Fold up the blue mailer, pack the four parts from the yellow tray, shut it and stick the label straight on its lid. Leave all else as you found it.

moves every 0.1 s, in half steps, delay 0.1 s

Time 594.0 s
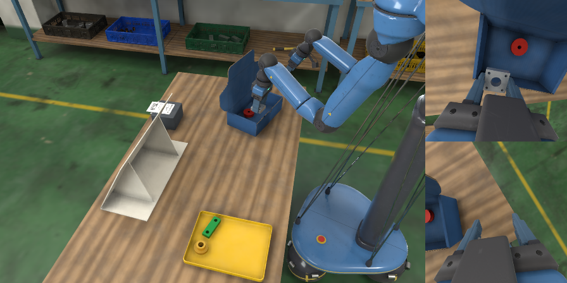C543 R582733619466591525559500581069e663705559 L539733550491599506557501582047e592701486

L534500596502506499500
L521500559
L506498520
hold
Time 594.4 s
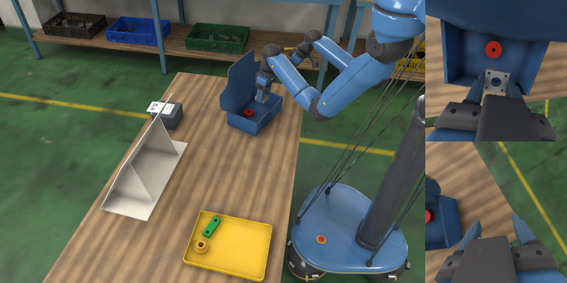C543 R582733619466591525559500581069e663705559 L544733566491599506560500580047e590696497

hold
hold
hold
L501546502
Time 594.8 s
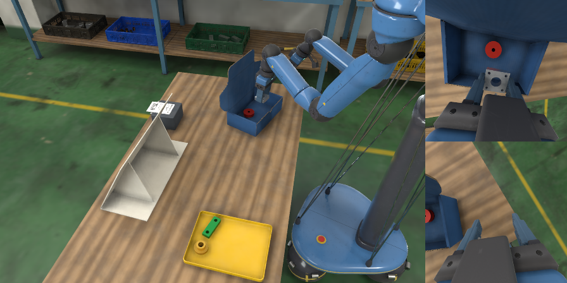C543 R582733618466591525559500581069e663705559 L544733566491599507560500580047e590696497

L500590500
L501594497
L499576498
L500562500
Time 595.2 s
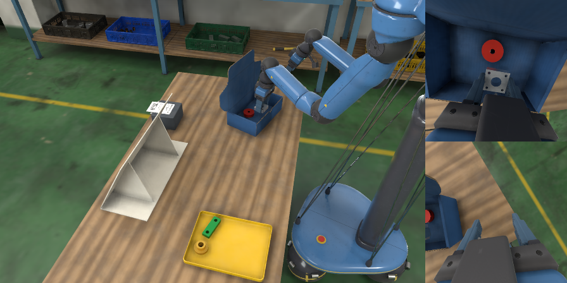C543 R582733619466591525559500581069e663705559 L544750566492599506560500580047e591697495

L502548499500500500514
L502524499
L500506500
L500500500
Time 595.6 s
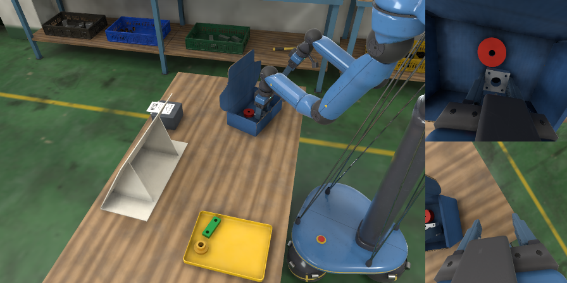C543 R582733619466591525559500581069e663705559 L544758566492599506560500580047e592698495

hold
hold
hold
hold
L500456500
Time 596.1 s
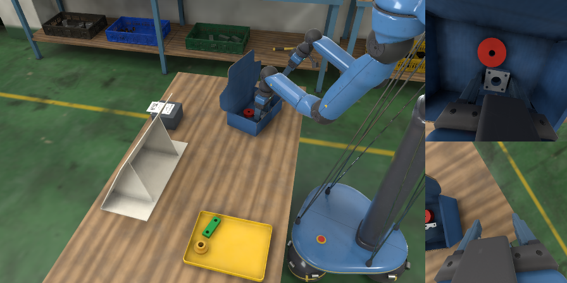C543 R582733619466591525559500581069e663705559 L544758566492599506560500580061e592698495

L500412500
L500394500
L499400491500496500500
L485422464500488500500
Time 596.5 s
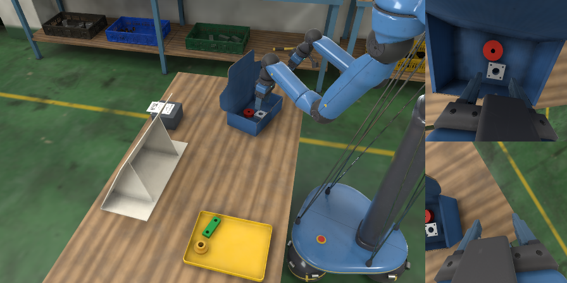C543 R582733619466591525559500581069e663705559 L544740566491599507560500580061e591697495

L472450434500480500497
L464476413500474500500
L462494402498470501500
L462500402498468501500
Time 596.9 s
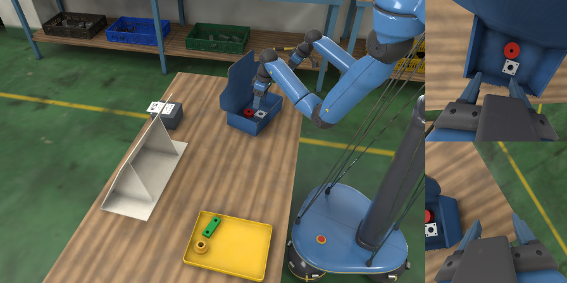C543 R582733619466591525559500581069e663705559 L538731551490599506546499589061e591699490

L462502402501470502500
L462502402501470502500
L463502404498470501496
L462500405498470501500
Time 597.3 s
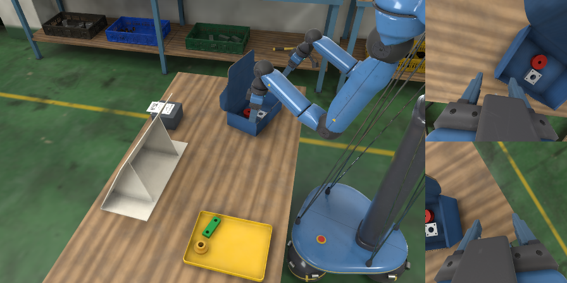C543 R582733619466591525559500581069e663705559 L530731529488599504524499597054e593702479

L460502403499470503500
L462502402501470502500
L463500404500470500500
L463500404498468501500
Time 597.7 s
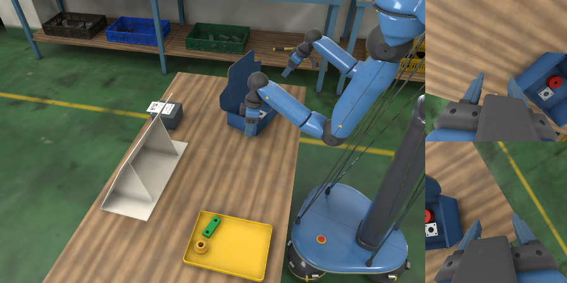C543 R582733619466591525559500581069e663705559 L522732508487599502501498600054e595704473

L462502405498468501497
L460502403498470501500
L460500403498470501500
L463500404500470500500
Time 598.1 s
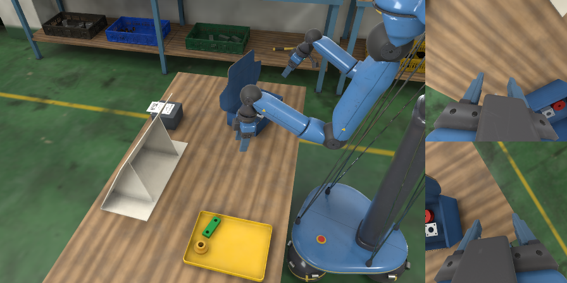C543 R582733619466591525559500581069e663705559 L514732487487599499478498598053e594704469

L463502404500470500500
L460500403500470500500
L460500403499470498500
L462500405497470499500
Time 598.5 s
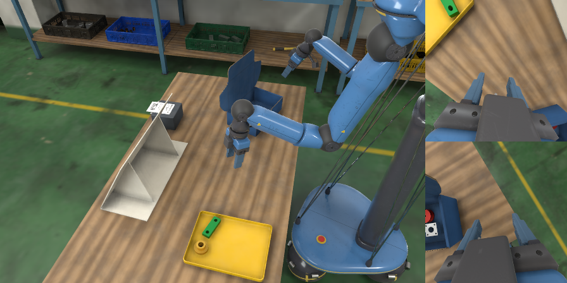C543 R582733619466591525559500581069e663705559 L506733465488599497456498590051e589703465

L463502404497470499500
L463500404499470498500
L462500405499470498500
L462500405500470500500
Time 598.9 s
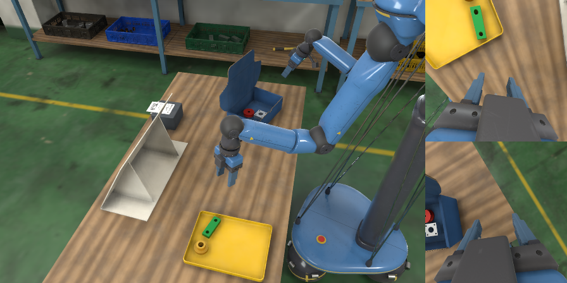C543 R582733619466591525559500581069e663705559 L498733444491599494437499577051e580700460

L463500404500470500500
L463500404499470498500
L464506408499472498500
L471534430498478501500
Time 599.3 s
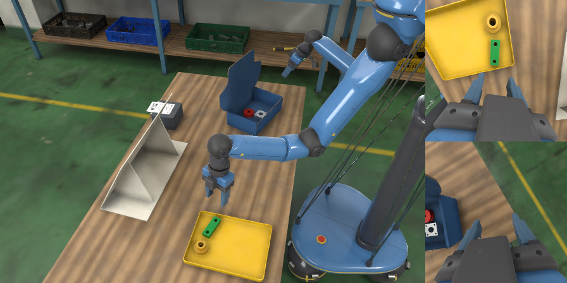C543 R582733619466591525559500581069e663705559 L490733423494599492421500561051e570695451

L481558455498486501500
L492542478498492501500
hold
hold
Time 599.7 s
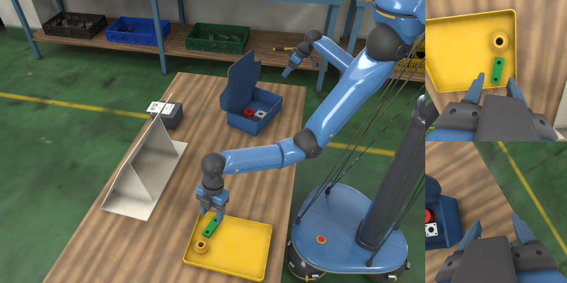C543 R581733618466591525559500581069e663705559 L487742414494599491415500553051e565691447

L499500503
hold
L498506501
L497540502
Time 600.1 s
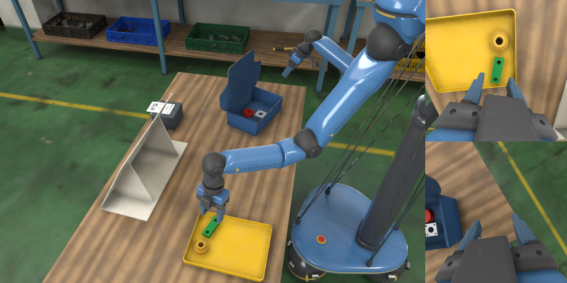C543 R582733619466591525559500581069e663705559 L487742414494599491415500553051e565691447

L495574506
L497574507
L499556503
L501530502
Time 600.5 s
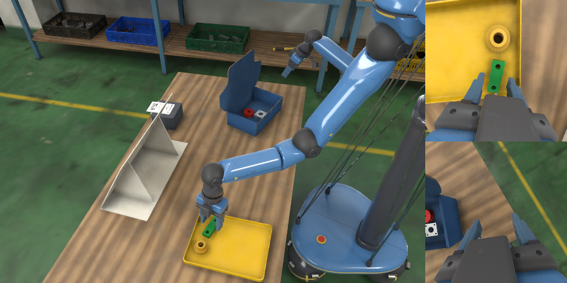C543 R582733619466591525559500581069e663705559 L486756415494599491415500553051e565691447

L500508500
hold
L500498500500500500460
L500500500500500500460
L500500500500500500460
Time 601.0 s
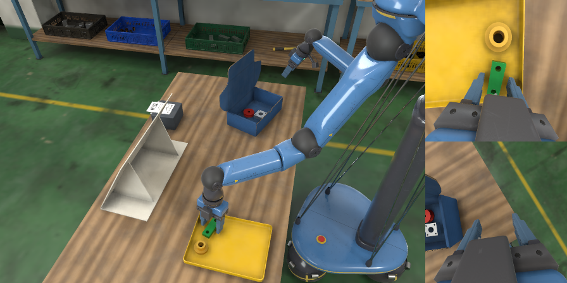C543 R582733619466591525559500581069e663705559 L486758415494599491415500553051e565691447

hold
hold
L503498501500500500462
hold
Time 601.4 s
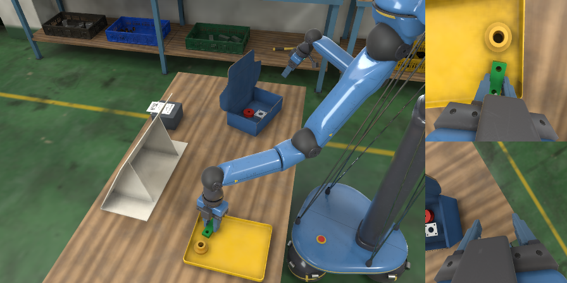C543 R582733619466591525559500581069e663705559 L486758415494599491415500553028e565691447

L500500500
L499492498
L500452500
L500410500
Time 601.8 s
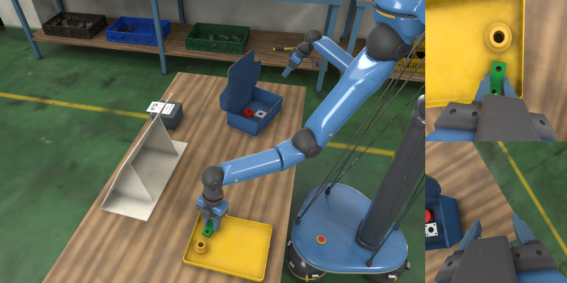C543 R582733619466591525559500581069e663705559 L486757415494599491415500553027e565691447

L501392504502502499500
L503394512502506499500
L512422543500516500500
L522456577499526498500
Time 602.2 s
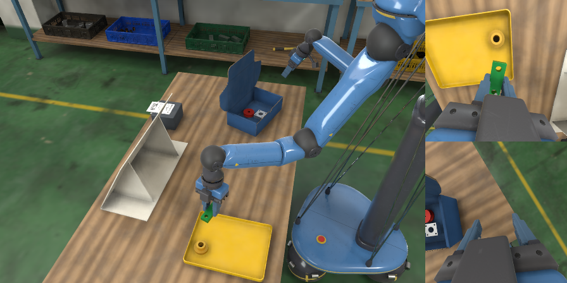C543 R582733618466591525559500581069e663705559 L487735417493599491417499556027e565691447

L528482597499532498500
L531494605500536500500
L532500607502536499500
L532502607502536499500
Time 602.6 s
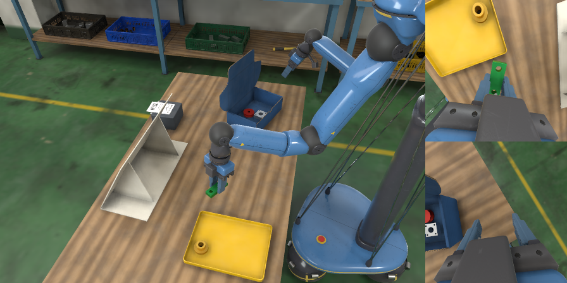C543 R582733619466591525559500581069e663705559 L493731438491599492433500575027e572696455

L531502605500536500500
L531502605501536502500
L532502607503536501500
L532502607502536499500
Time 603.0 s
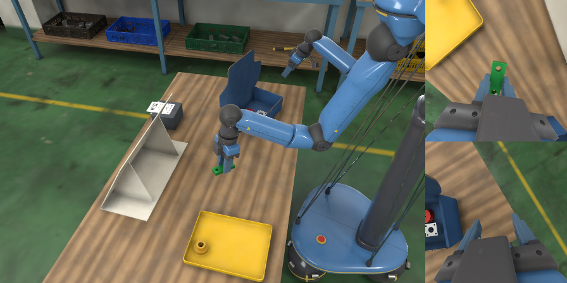C543 R582733618466591525559500581069e663705559 L499732462489599495456500590027e580700463

L531500605500536500500
L531502605500536500500
L531500605502536499500
L531502605502536499500
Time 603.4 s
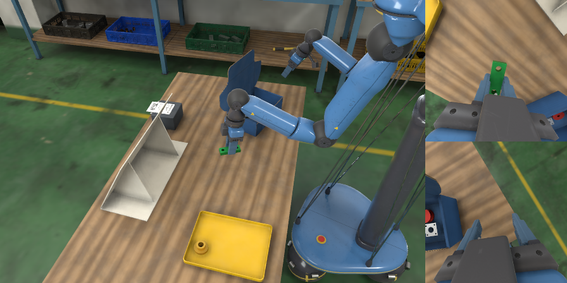C543 R582733619466591525559500581069e663705559 L506732485488599498482500598027e585701469

L531502605500536500500
L532502604500536500500
L532500604502536499500
L531500605502536499500
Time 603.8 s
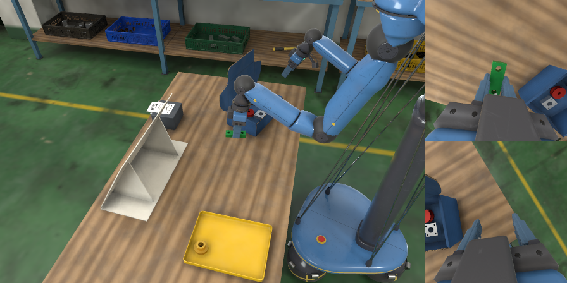C543 R582733619466591525559500581069e663705559 L512733508489599501510501600027e587701474

L528500604502536499500
L530500603502536499500
L531500605500536500500
L531500605500536500500
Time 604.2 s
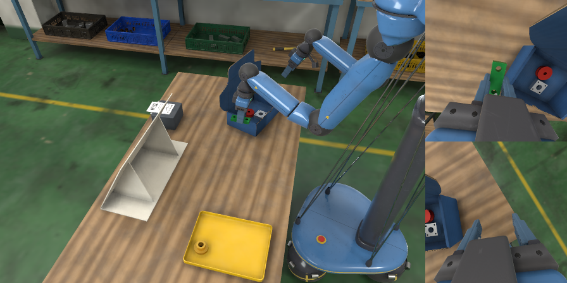C543 R582733619466591525559500581069e663705559 L519733531490599504537500593027e585700482

L531500605502536499500
L530500596502532499500
L519498560502520499500
L506498520
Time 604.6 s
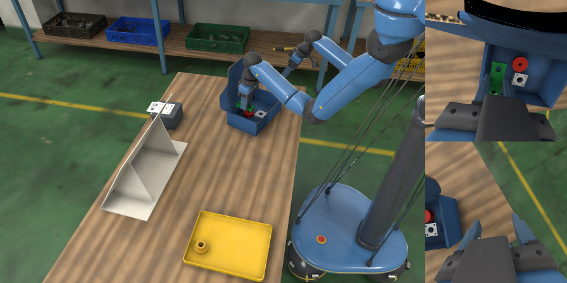C543 R582733619466591525559500581069e663705559 L525733553492599506559500581027e583696492

hold
hold
hold
hold
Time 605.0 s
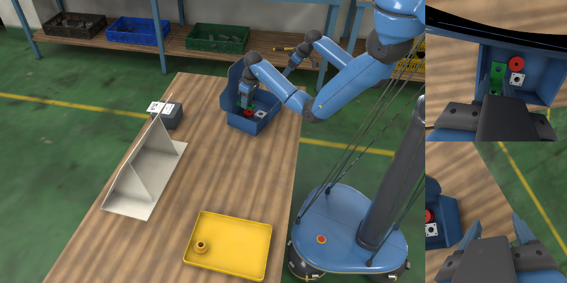C543 R582733618466591525559500581069e663705559 L525733554492599507559499580027e583695494

L499498498
hold
hold
hold
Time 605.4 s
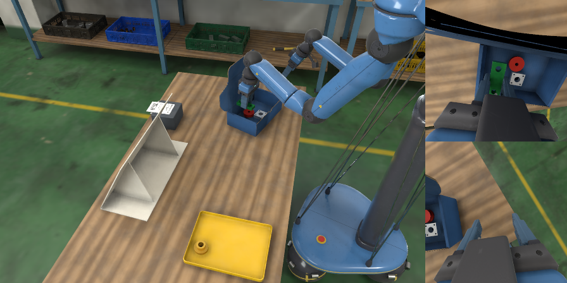C543 R582733619466591525559500581069e663705559 L525733554492599507559500580027e583696494

L502544499
L502588499
L502594499
L500578500
